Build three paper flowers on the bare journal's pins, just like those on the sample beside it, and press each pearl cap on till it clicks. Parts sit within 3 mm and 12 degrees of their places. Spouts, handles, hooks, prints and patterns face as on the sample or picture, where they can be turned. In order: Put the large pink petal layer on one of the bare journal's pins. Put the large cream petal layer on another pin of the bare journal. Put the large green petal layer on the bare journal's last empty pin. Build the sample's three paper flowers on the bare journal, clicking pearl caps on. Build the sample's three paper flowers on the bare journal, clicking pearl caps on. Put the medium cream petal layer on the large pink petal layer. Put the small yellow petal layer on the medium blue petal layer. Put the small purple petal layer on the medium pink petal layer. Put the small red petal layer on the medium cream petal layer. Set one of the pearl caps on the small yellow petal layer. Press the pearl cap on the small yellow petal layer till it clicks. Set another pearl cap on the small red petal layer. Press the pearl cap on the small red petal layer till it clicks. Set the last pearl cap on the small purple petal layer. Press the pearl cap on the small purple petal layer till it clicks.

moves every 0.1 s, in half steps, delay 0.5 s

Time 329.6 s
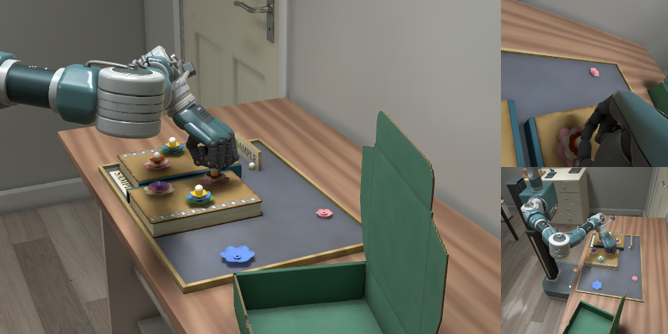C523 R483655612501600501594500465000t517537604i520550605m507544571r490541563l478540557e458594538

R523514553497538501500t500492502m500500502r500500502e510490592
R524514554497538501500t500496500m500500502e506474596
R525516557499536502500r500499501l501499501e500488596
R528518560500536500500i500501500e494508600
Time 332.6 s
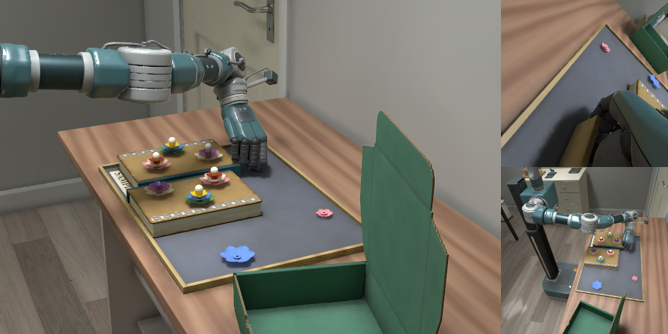C523 R500670647495600497547500412005t518533607i518562608m506543574r490540566l479539560e453602598

Rt501507496i501494496l501500497
R496494500t501505498i501496498m500500497r500500497
R496486500t500504499m500500497r500500497l501500497
R494474499i501495499m500500497r500500497
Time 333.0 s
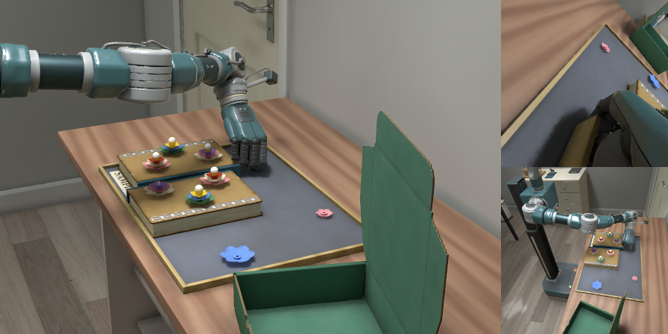C523 R500670647495600497547500412004t517533607i518559608m506543574r490540566l479539560e453602598

R494462499t500505498m500500497r500500497
R493456497t501507497i501494497m500500497l500501498e507472494
R493458497t501508496i501493496m500500497r500501498
R493464497
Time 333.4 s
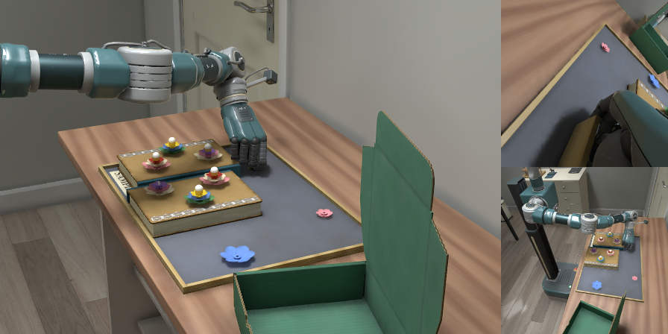C523 R500670647495600497547500412002t518534606i519558607m506543571r490540563l480539557e454602598

R492476499i501492496m500500497r499501498l500501498
hold
R497494501
R497498501t501506497i501494497m500501499r500501499l500501499
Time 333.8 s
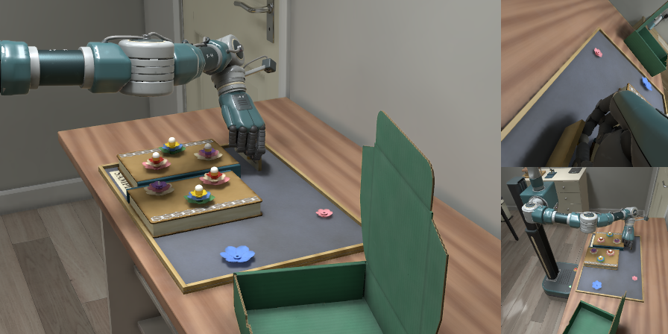C523 R499662646496600497547500412002t518534606i519558608m506544567r491540560l479539554e455598596

Rt501504498i501496498
R494498498m500501500r500502500l500501500
R486492487m500500501l500500501
R474486475500496500500m500500502
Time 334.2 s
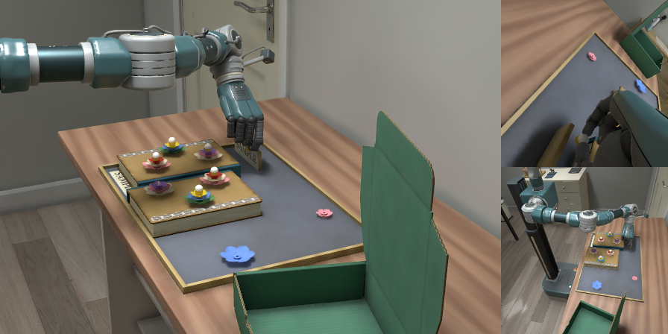C523 R498658646495600497547500412002t518534606i518558608m506544564r490541557l479541552e456595595

R456478457500490500500e521466437
R441472440498484499500
R430472426498478499500
R423476421498472499500t500505498i501495498m500500499
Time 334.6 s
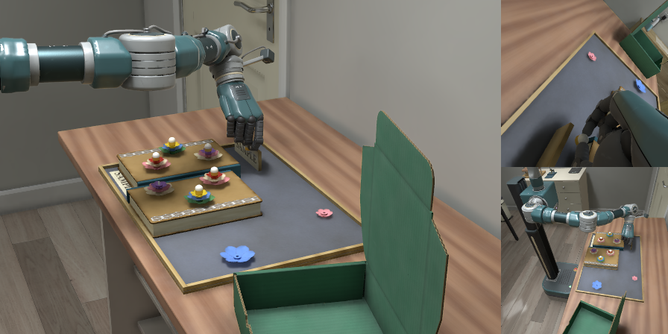C523 R498658645495600497547500412003t518534606i519558608m506545563r490542557l478542551e456595595

R420482417498470499500t500506497i501494497r500500499l500500499e497390422
R420486417496470498500t500507497m500500498e490386432
R419488415496472500500t501508497i501493496e488430427
R420500417496470500500t501508496i501492495
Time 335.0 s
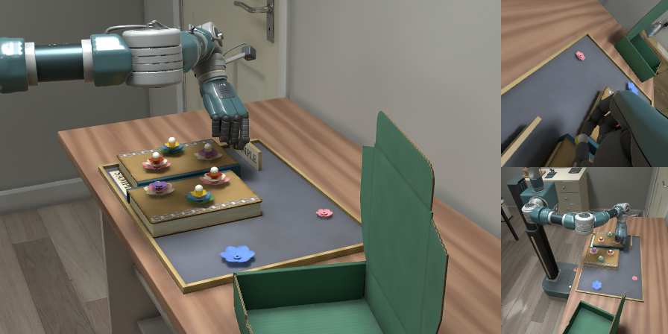C523 R489653635497600496554499416002t518534606i519558608m506544565r490543557l478541552e460590582

R430504421497476501500
R436510433497482501500i502492496m500501500r500501499
R451510452497488501500
R468508473
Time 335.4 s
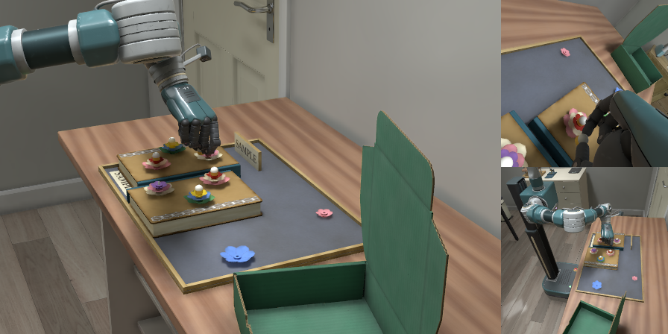C523 R473650618499600495570497429002t518534606i519558608m506544563r490543557l478541551e460574564

R485506489
R493504495
hold
hold
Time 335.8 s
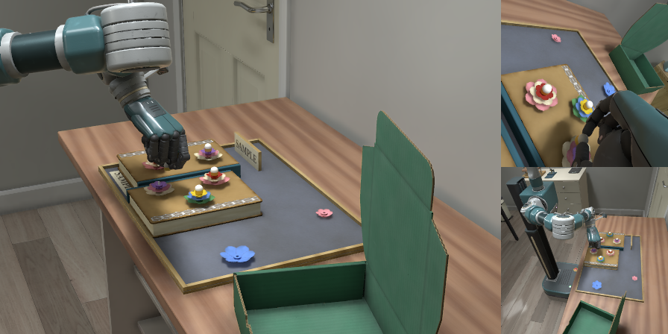C523 R460651603500600494581496441003t518534606i519558608m506545563r490543556l478541551e459573549

hold
R496506500
R494512499
R494514499
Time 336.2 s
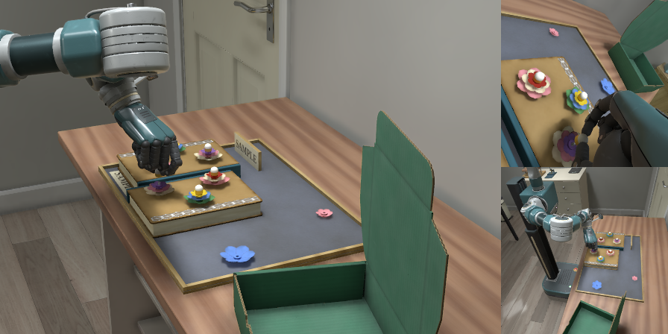C523 R458652600500600493582496442003t518534606i519558608m506545563r490543556l478541551e458574546

R496512500e501502503
R497510501
R499508502
R499508502
R497510501
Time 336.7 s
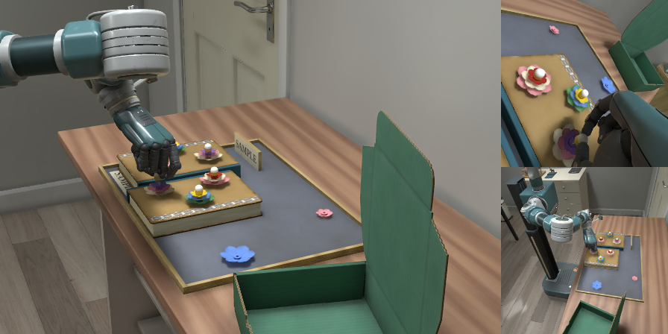C523 R457654600500600493582496442003t518534606i519558608m506545563r490543556l478541551e459575546

R497510501500500500500
hold
hold
hold
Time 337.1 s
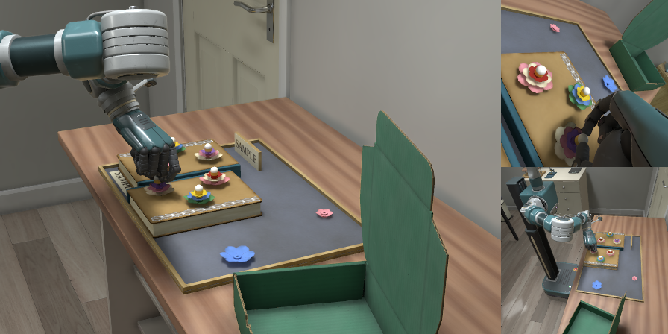C523 R457655599500600493582496442003t518534606i519558608m506545563r490543556l478541551e459575547

Rt501504499i500495498
Rt500501500i500499500
Rt500499500i500501500
R497498501t500498500i500502500
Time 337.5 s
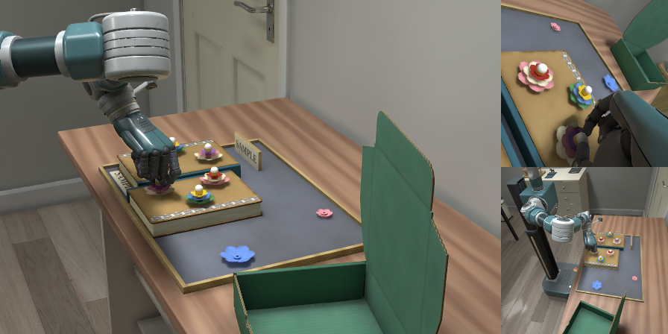C523 R457657599500600493581496442002t518534606i519558608m506545563r490543556l478541551e459576547

R497492501t500497501i500503500
R497484501t500503499i500497498m500498511r500497510l501498508
R499482502506500501500t501510496i501491495m500498509r500497508l501498506
R502486501513500499500t501516492i502485492m500499504r500499504l501499503
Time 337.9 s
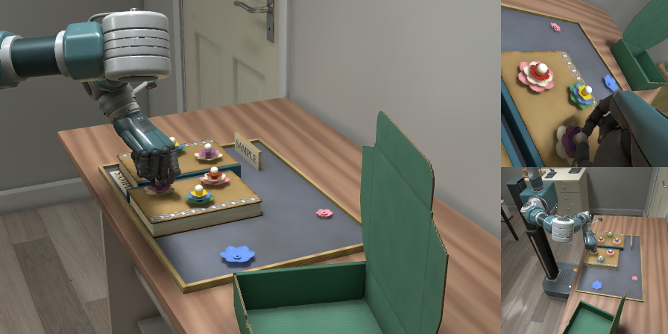C523 R457657599500600493581496442002t518534606i519558608m506545563r490543556l478541551e459576547

R502490501513500499500t499501501i499499502m500500503r500500503l500500503
Rt499498503i499500504m500500503
R498498504500500500500t499499503i499499503
R499502502t500502501
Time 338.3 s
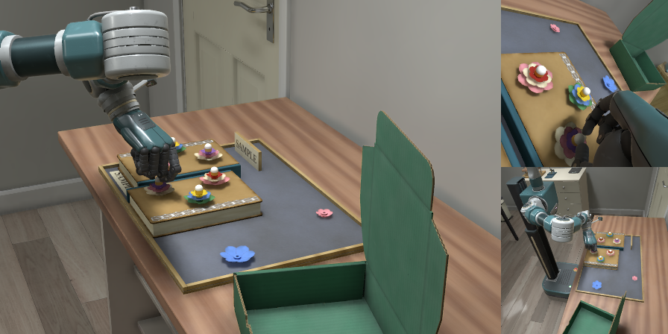C523 R457655599500600493582496442002t518534606i519558607m506543569r490541561l478540555e459575547

R497508501t500504500
R496516498t501505497i501495497l501500499
R497520501t501508495i502492495m500500497r500500497l501500497
R497524501t502513492i503487492
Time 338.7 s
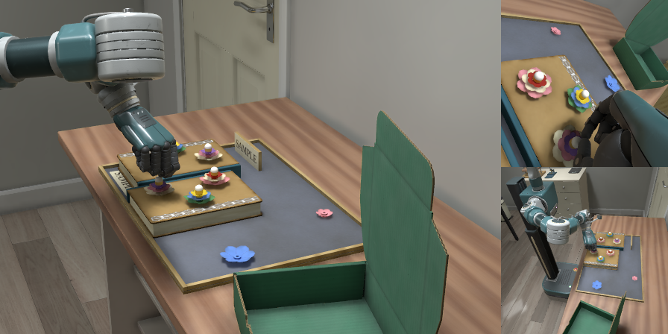C523 R457653600500600500582500442000t518539606i519553608m506543573r490541565l478539559e457575542

R497526501t503519488i504482488m500500497r500500497
R497530501t503518489m500500497r500500497l500500498
R498532499m500500497l500500498
Rm500500497r500500497l501501498
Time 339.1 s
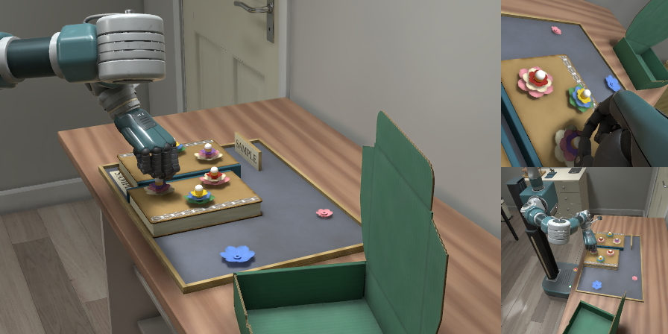C523 R458655600500600500582500442000t517541605i519552607m506543574r490541566l479539559e458575542

Rt503517491i503484491m500500497r500500497l501501498
Rt503514494i503486494m500500497l500501498
R497528501t502511496i502489496r500501498
R497514501t501509498i501492498m500501499e502498505
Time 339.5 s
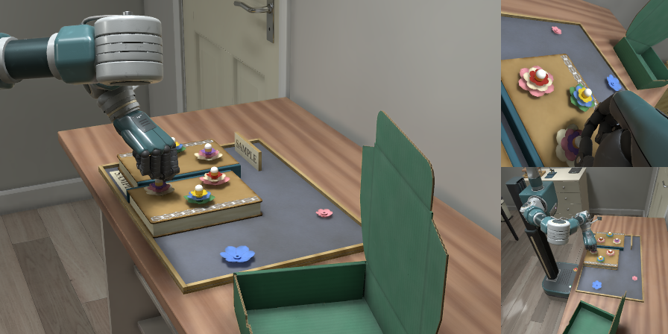C523 R458655600501600501582499442000t517541604i520551605m507543570r490540562l479539556e458576542

R498494499t501507499i501493499m500501500r499501500e498488499
R503462493t501501501i500500501m500500502r499500502l500500502e490474483
R509428484t500490502i498512501m500500506e480462461
R513402475t499481501i497520501m500499508r500499506l500499505e470454443
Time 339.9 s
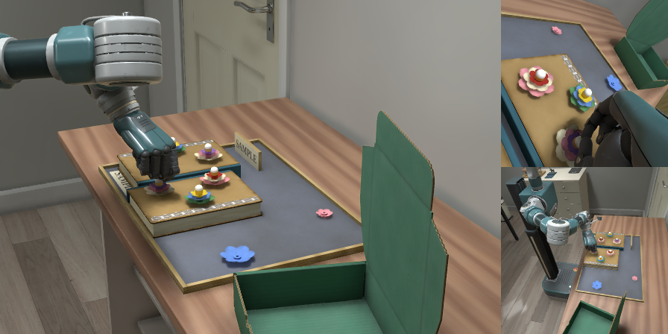C523 R458655600501600501582499442000t517540603i520551605m507543566r490540559l479541553e458576542

R517398470t499482502i497521501m499500506r500500504e464458436
R522406470t499488501r500500504l501499504e464464438
R521422472t500495500m500500501r500500502e467476451
R516446479t500497499r500500502e476486461
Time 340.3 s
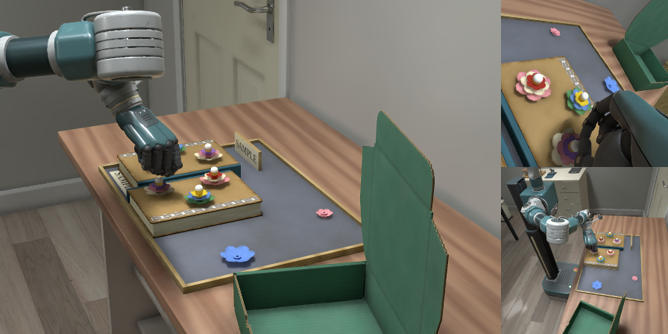C523 R459651599500600500582500442000t517540606i520551607m507544567r490541559l478541554e457574541

R510468487t500499499
Rr500500501
hold
R497502501
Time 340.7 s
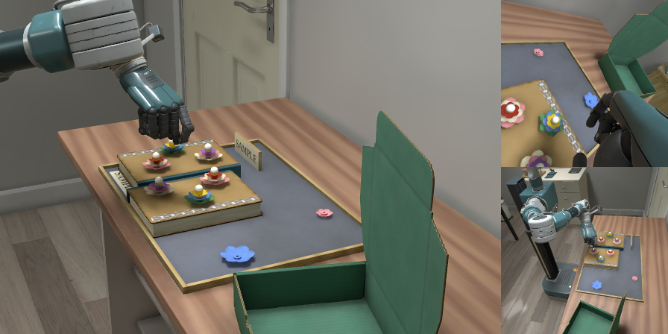C523 R463631593500600500582500442023t516521608i517573608m506544574r490541564l479539559e451565529

hold
hold
hold
hold
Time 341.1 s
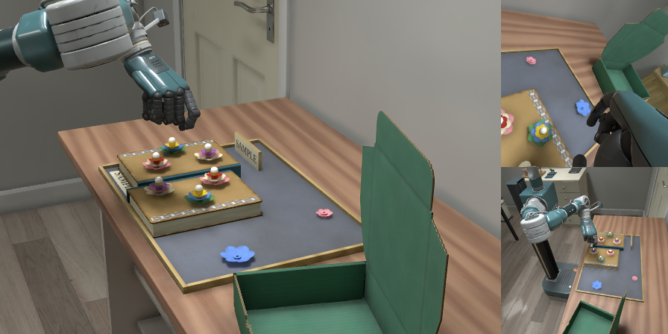C523 R465625590500600500582500442024t517520607i517574608m506543574r490541566l479539559e447563524

hold
hold
hold
hold
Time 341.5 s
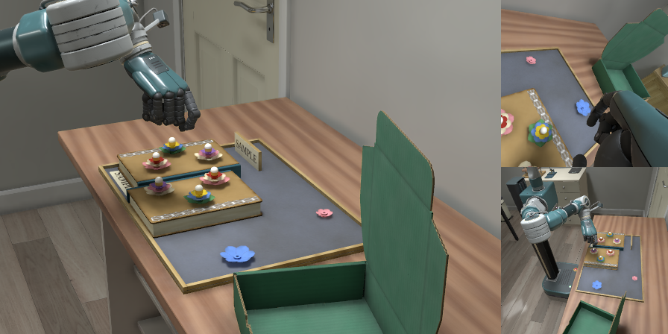C523 R465626590500600500582500442024t517520607i517574608m506543574r490541566l479539559e447563524

hold
hold
hold
hold
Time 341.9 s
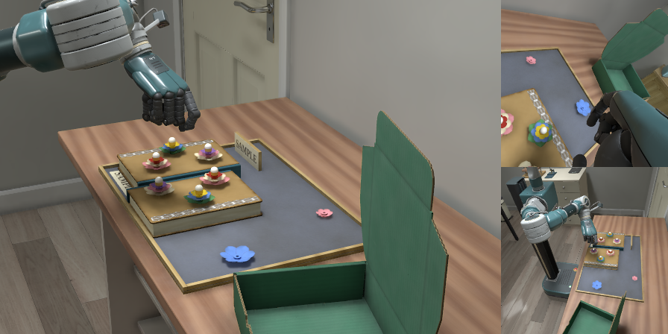C523 R465626590500600500582500442024t517520607i517574608m506543574r490541566l479539559e447563524

done
